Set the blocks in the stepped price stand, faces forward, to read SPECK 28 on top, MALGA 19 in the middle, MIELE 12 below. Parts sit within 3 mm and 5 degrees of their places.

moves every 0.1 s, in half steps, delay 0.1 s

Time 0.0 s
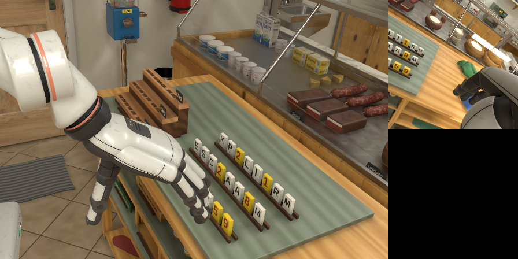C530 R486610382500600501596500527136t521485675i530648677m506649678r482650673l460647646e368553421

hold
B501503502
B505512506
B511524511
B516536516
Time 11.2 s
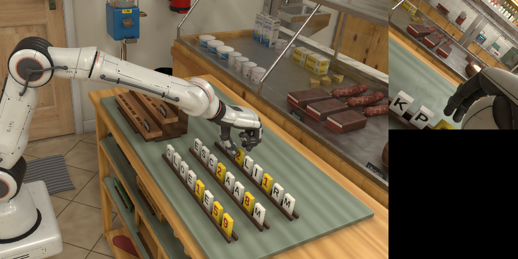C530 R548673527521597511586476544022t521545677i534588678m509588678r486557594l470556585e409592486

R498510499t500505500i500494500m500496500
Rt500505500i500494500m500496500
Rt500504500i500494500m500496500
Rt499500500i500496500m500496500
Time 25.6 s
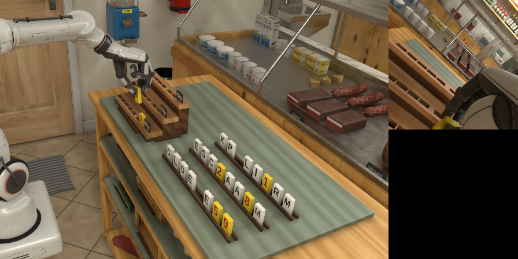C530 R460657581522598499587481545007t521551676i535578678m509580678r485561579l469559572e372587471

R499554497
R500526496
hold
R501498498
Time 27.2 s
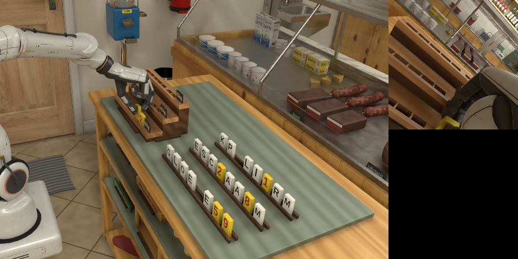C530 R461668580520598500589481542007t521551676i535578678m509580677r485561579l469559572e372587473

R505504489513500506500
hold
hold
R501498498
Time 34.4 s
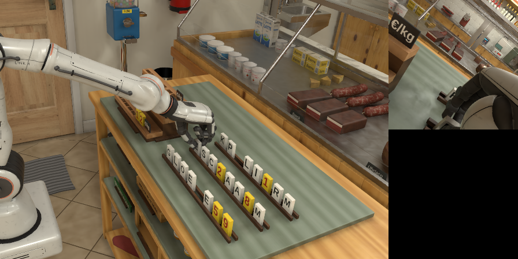C530 R514674538521597511587476544007t521551676i534579678m509580678r486557589l470557580e381586483

R500466500t502518494r500501496
R497440501r500501496l500501497
R494414504r500501496l500501497
R483400512
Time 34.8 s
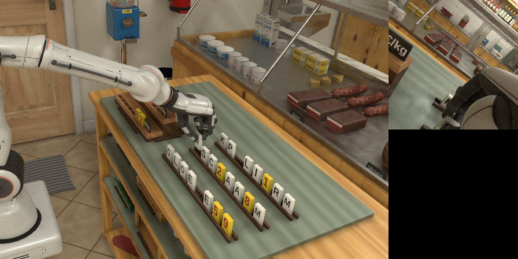C530 R514663538521597511587476544007t521551676i534579678m509579677r486558584l470558576e378586482

R471400524498500499500r500501496l500501497
R454414540496500500500
R438438557496500500500
R424462566496500500500r499502498l500501499
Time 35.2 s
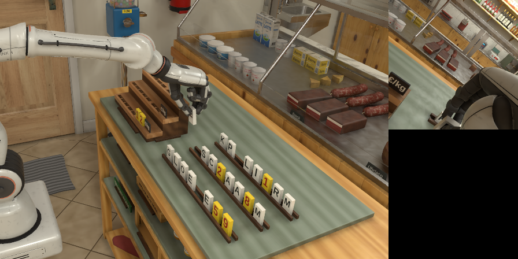C530 R502643549522597508587476544007t521551676i534579678m509579677r486558581l469559573e371586479

R417482573495500502500
R416494575495500502500
R417498573496500500500
R416500575496498500500
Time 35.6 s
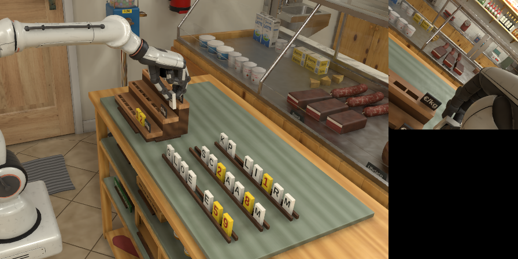C530 R484642565523597504587478544007t521551676i534579678m509579677r486560580l469560573e367587473

R416498575495498502500
R417500573
R416502575496500503500
R420516571496500503500
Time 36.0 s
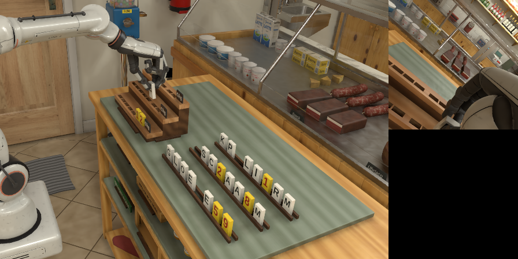C530 R466642581523597501587479545007t521551676i534579678m509579677r486560580l469560573e371587472

R426540567496500503500
R439566555496498503500
R459586536
R479584517
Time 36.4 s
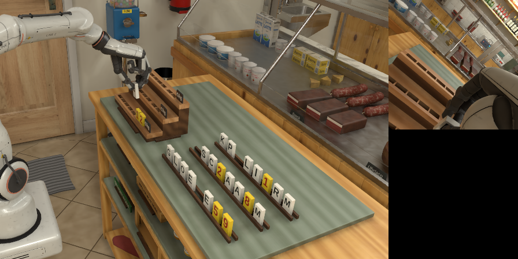C530 R455657591522597498587481545007t521551676i534579678m509579677r486560580l469560573e375586477

R491570505
R498542499
R499518497
hold
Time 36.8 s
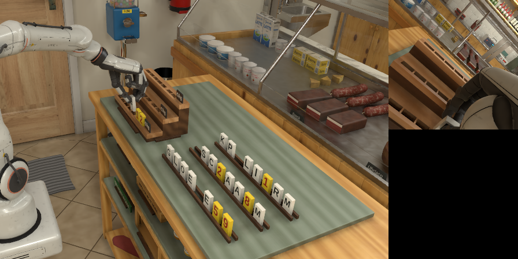C530 R454665592522598499587481546007t521551676i534579678m509579677r486560580l469560573e376586479

hold
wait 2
R502498496
R503498495t502519494m500493497r500501499
hold
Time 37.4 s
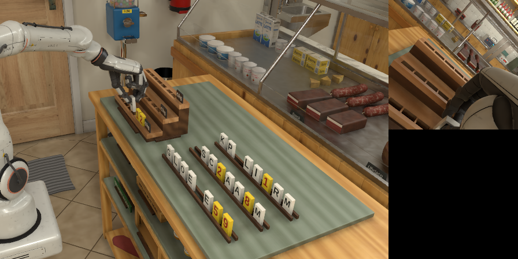C530 R454664592522598499587481546007t521551676i534579678m509579678r486560579l469560572e376586479

hold
hold
R501502498
R504506497501500503500
R504508497
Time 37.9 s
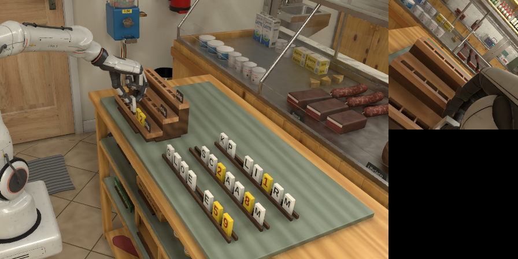C530 R455665592521598499587482546007t521551676i534579678m509580678r486561579l469560572e376586479

R502506496
R499506497
R500506500
R500504500502500501500
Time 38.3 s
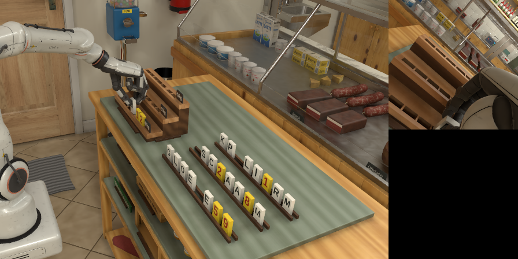C530 R455667592520598499587482546007t521551676i534579678m509580678r486561579l469560572e376586480

R500502500505500503500
R503504493513500506500
R507506486516500508500
R503504488513500506500
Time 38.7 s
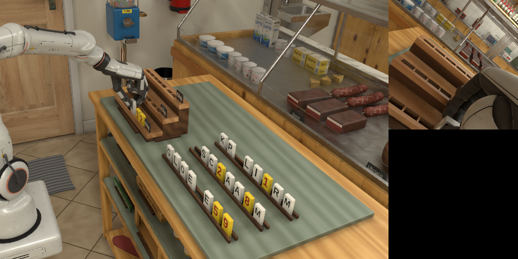C530 R455669591517598507588482544007t521551676i534579678m509580678r486561579l469560572e375586477

hold
R501498498
R501498498
R501500498
R499506497501500498500
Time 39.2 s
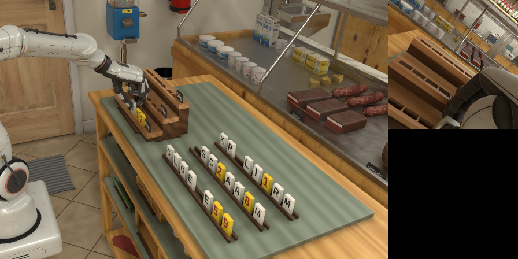C530 R455669591516598509588482544007t521552676i534579678m509580678r486561579l469560572e374586476

R497512496502500496500
R497512496
R499508497t502514496i499493498m499494498
R501504498t501505498i500498499m500498499
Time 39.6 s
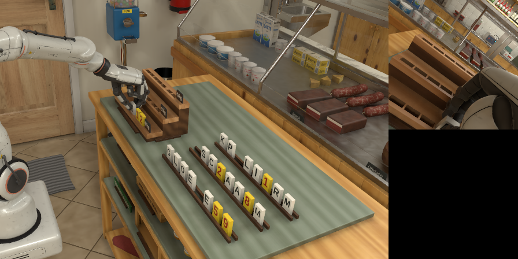C530 R455671591517598510588480544007t521551676i534579678m509580678r486561579l469560572e374586476

R499502497t500499500i500501500m500501500
Rt500499500m500501500
Rt500498500i500502500m500502500
Rt500498500i500502500m500502500
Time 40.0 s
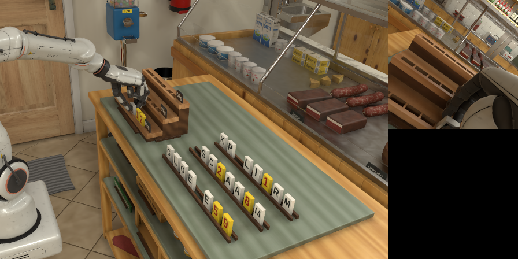C530 R455671590517598510588480544011t521549677i534581678m509582678r486561579l469560572e374586476

Rt500496500i500506500m500505500r500499502l500499502
Rt500498500r500496504l500500504
Ri500503500r500498509l501498505
Rm500503500r500499506l502497508
